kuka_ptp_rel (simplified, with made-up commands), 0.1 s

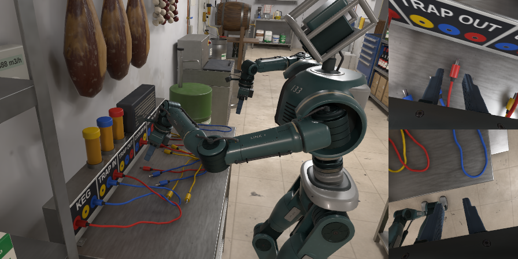R joints 72 99 -71 137 88 -82 39, 302 -365 140, 15 1 -99, 0 -100 -1, 32. L joints 71 12 -72 71 47 -84 57, 614 47 77, 40 3 -92, 5 -100 -1, 32. Torso joints 440. Base. Camera 273 1003 647, 16 -90 -42, -98 -19 3

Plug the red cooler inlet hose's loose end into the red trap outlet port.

R: PTP_REL {A1 0.81, A2 0.70, A3 -0.98, A4 -0.01, A5 0.17, A6 0.05, A7 -0.75}
L: PTP_REL {A1 -0.07, A2 -0.43, A3 -0.18, A4 -0.81, A5 -0.11, A6 0.38, A7 -0.18}
